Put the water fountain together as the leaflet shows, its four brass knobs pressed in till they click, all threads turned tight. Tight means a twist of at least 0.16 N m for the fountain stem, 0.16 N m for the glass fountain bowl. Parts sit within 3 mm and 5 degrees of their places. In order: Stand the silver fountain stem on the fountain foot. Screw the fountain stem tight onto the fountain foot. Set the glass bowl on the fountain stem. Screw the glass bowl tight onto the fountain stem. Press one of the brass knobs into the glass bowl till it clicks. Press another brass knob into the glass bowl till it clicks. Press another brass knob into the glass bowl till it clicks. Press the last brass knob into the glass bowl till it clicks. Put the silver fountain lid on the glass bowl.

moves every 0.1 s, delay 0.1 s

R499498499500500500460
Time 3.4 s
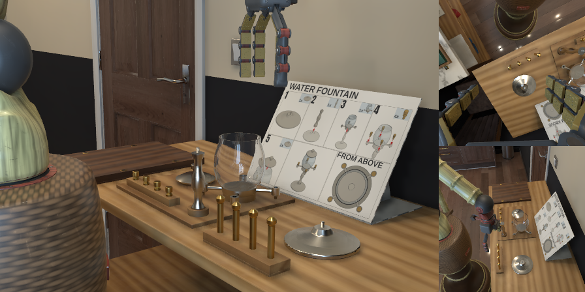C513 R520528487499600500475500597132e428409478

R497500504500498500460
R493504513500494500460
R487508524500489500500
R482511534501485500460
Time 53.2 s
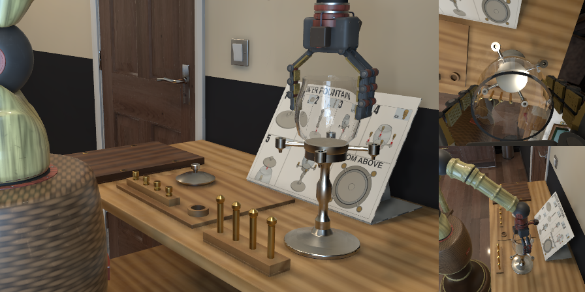C513 R551547513500600500582500443132e463424490

R499498499500446500500
R499498499500447500500
R499498499500447499500
R499499498500446499500
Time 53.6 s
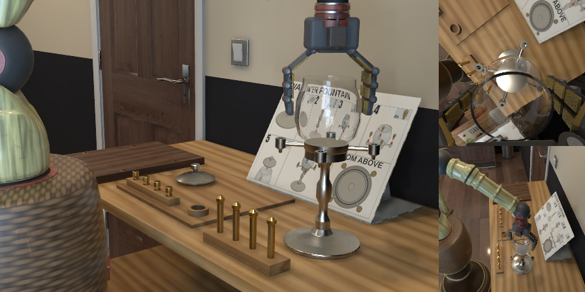C513 R551547513500600500596500527132e463424490

R499498498500446500500
R499499498499446500500
R500498499499446500500
R499499499500447500500
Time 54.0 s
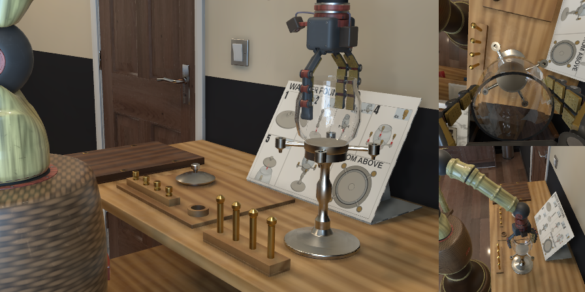C513 R551547513500600500549500587132e463424490

R499498499500447500500
R499498498500446499500
R499498499500446499500
R499499498500446500500
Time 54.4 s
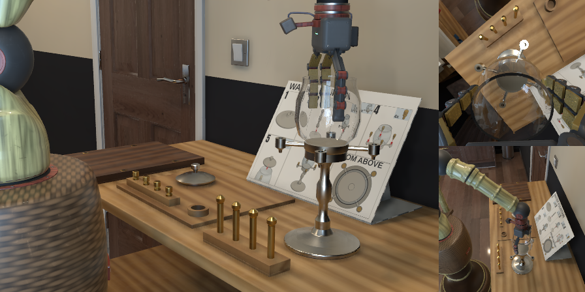C513 R551547513500600500473500596132e462424490

R499499499499447500500
R500499499499447500500
R499498499500446500500
R499498498500446500500
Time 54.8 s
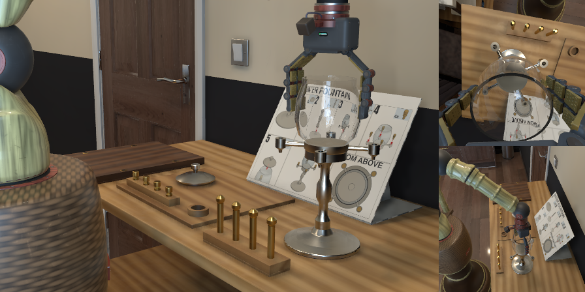C513 R551547513500600500419500558132e463424490

R499498498500446499500
R499498499500446499500
R499498499500447500500
R499499499500447500500
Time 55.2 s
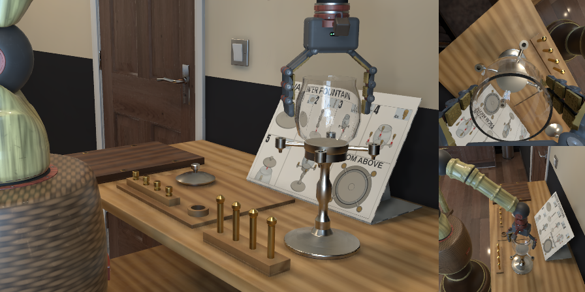C513 R551547513500600500403500474132e463424490

R499499499500446500500
R499499499500446499500
R499498499500446499482
R499498498499446499500
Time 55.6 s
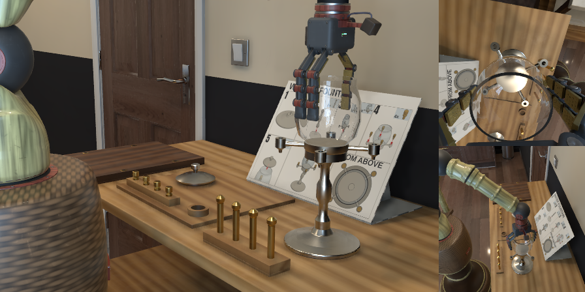C513 R551547513500600500450500414132e463424490

R499498498499450500500
R499499499500468500500
hold
hold
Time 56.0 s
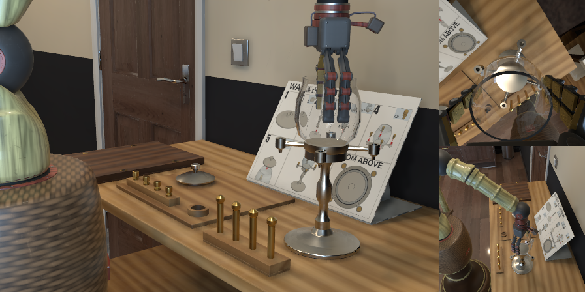C513 R551547513500600500504500400124e463424490

hold
hold
hold
R499499498500523500500
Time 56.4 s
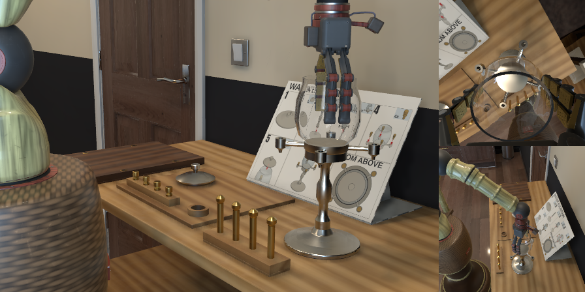C513 R551547513500600500505500400122e463424490

R499499498500546500500
R499499498501557500500
R499499498501557500500
R499499498501557500500
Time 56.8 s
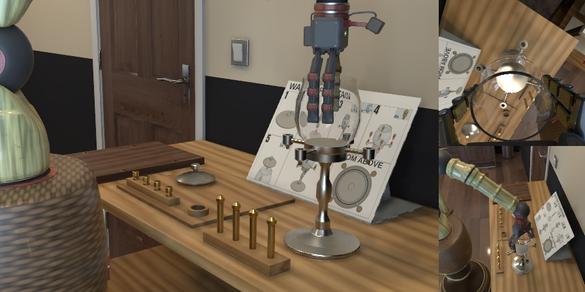C513 R551547513500600499445500417122e462424490

R499499498501557500500
R499499498502557500500
R499499498502557500500
R499499498501557500500
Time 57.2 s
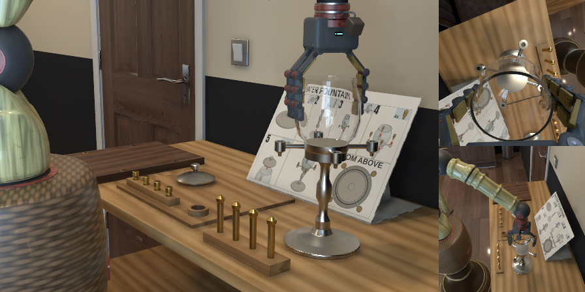C513 R551547513500600500401500485122e463424490

R499499498501557500500
R499499498500557500500
R499499498500557500500
R499499498501557500500
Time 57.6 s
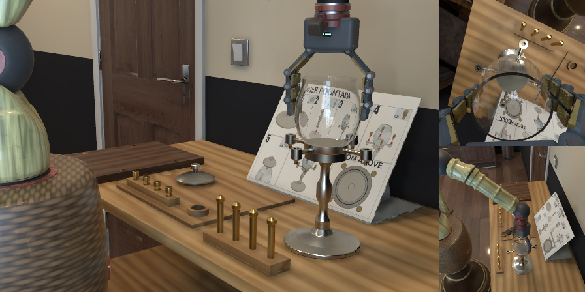C513 R551547513500600500423500564122e463424490

R499499498501557500500
R498499498501557500500
R498499498501557500500
R498499498501557500500
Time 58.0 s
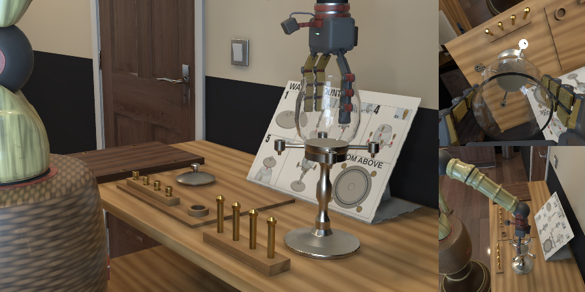C513 R551547513500600499496501600122e462424490

R498499498501557500500
R498499498501557500500
R498499498502557500500
R498499498502557500500
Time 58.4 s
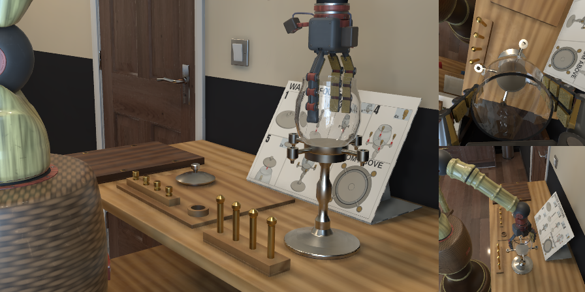C513 R551547513500600499571501570122e463424490

R499499499501557500500
R499499499501557499500
R499499499501557499500
R499499499501557499500
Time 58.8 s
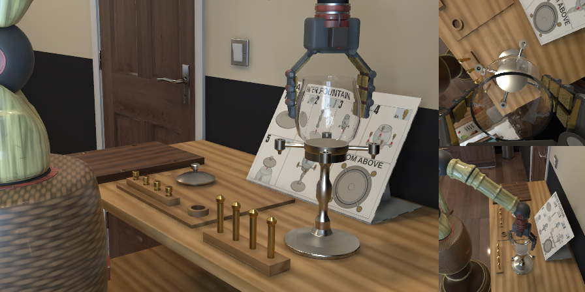C513 R551547513499600499600501505122e463424490

R499499499500557499500
R499499499500557499500
R499499499500553500510
R499499499500534500500
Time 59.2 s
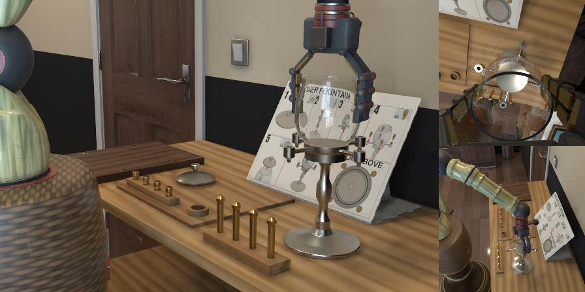C513 R551547513499600500570500429122e463424490

R499499499500514500500
hold
hold
hold
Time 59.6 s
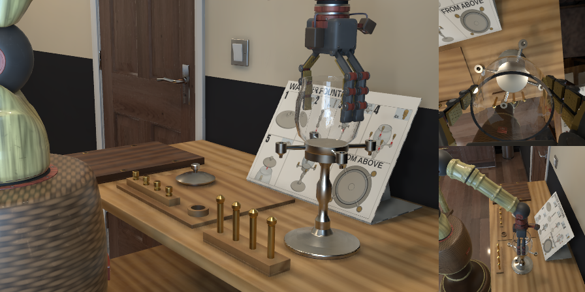C513 R551547513499600500544500410132e463424490

hold
Re505498501
hold
hold
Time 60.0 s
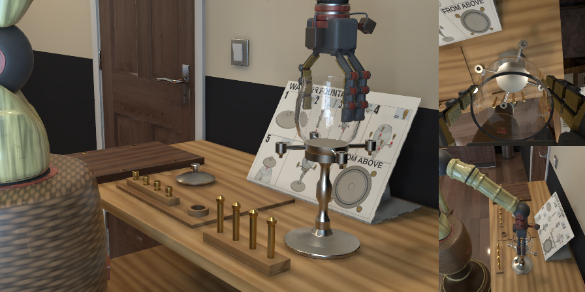C513 R551547513500600500545500411132e463424490

hold
R499498498500477499500
R499498498500453499500
R499498498500442500500
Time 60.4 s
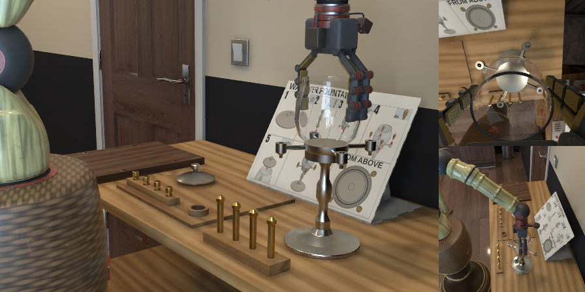C513 R551547513500600500571500429132e463424490

R499498498499442500500
R499499498499443500500
R499498499500443500500
R499498499500442500500
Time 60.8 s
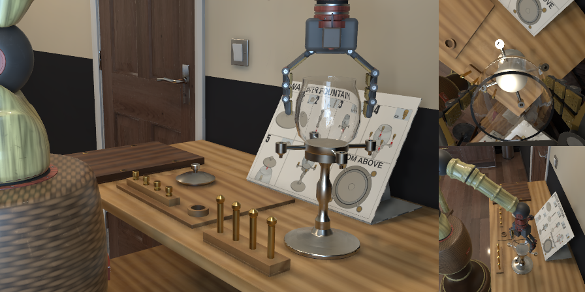C513 R551547513500600500600500505132e463424490

R499498498500442499500
R498499498500442500500
R499498498500443500500
R500498499500443500500
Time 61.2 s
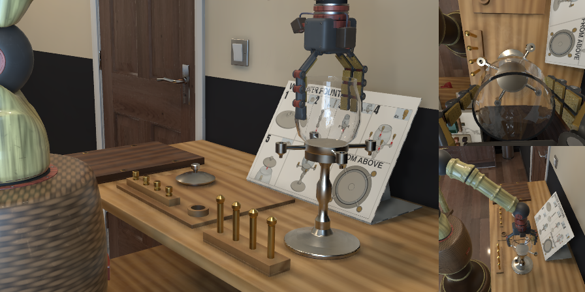C513 R551547513500600500570500571132e463424490

R500498499500443499500
R499499499500442499500
R499499498499442500500
R499499498499442500500
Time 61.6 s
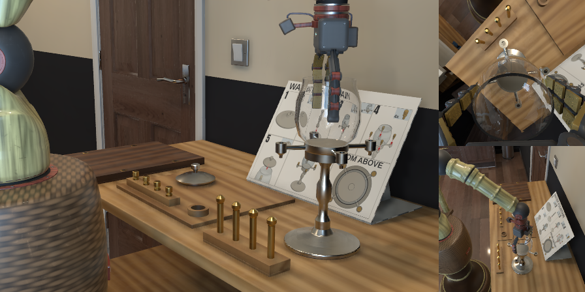C513 R551547513500600500495500600132e462424490

R499498499500443500500
R499498499500443500500
R499498499500443499500
R499499499500442499500
